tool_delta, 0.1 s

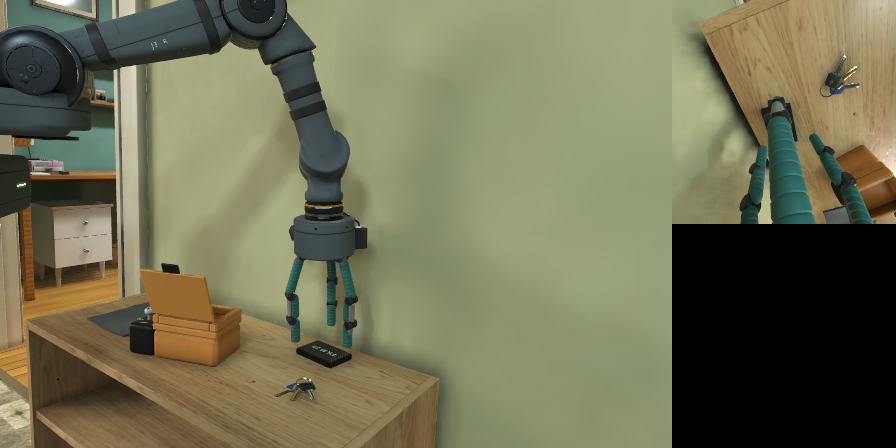R -6 297 773, 4 100 6, -21 6 -98, 86. Camera 351, 1 14 99, 100 -4 0

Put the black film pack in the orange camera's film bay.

R501498509500500500500
